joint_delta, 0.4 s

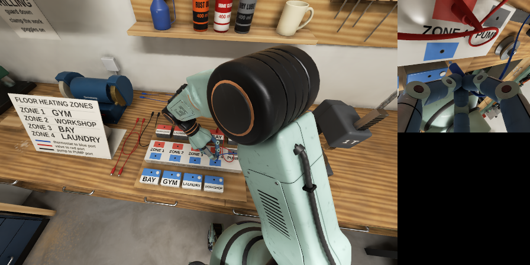R joints -42 34 102 -21 81 156, 312 182 131, -24 -64 -73, -11 -73 67, 0, tips 0 -10 147, 7 2 144, -7 1 144. Torso joints 313. Base. Camera 41 219 675, 57 7 -82, 13 -99 0

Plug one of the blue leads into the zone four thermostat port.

R500500500500500500499t500505498i488496492m512497493 B500500500
